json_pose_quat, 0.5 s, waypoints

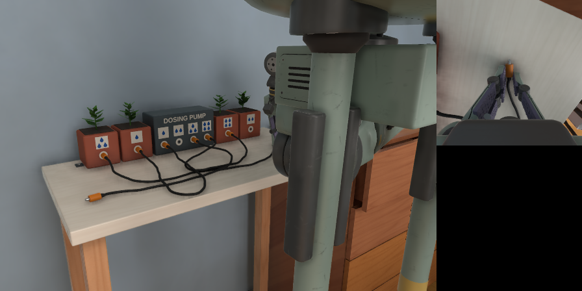R 625 -301 22, 6 -13 -99, -94 -33 -1, 13. Base. Camera -136 432 315, 80 -52 -28, -55 -84 -1
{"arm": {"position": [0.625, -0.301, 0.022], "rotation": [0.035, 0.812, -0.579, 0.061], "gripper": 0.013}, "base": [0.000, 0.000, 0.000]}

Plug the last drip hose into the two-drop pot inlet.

{"arm": {"position": [0.639, -0.301, 0.058], "rotation": [0.040, 0.891, -0.407, 0.197], "gripper": 0.000}}
